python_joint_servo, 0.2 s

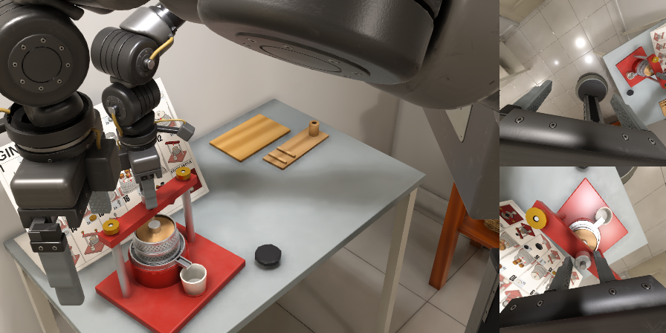R joints 85 12 -108 69 -71 2 127, 591 -142 220, 0 0 -100, -37 93 0, 40. L joints 131 29 -127 95 -73 33 150, 547 283 518, 0 0 -100, 0 -100 0, 110. Torso joints 938. Base. Camera 375 672 909, 2 -79 -61, -100 -1 -2
right.servo_j([1.486, 0.206, -1.882, 1.205, -1.232, 0.035, 2.214])
right.gripper.move(0.040)
left.servo_j([2.278, 0.504, -2.210, 1.657, -1.267, 0.582, 2.614])
left.gripper.move(0.110)
torso.move(0.938)
base.move(0.000, 0.000, 0.000)

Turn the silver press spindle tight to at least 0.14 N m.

right.servo_j([1.525, 0.197, -1.973, 1.231, -1.164, 0.090, 1.716])
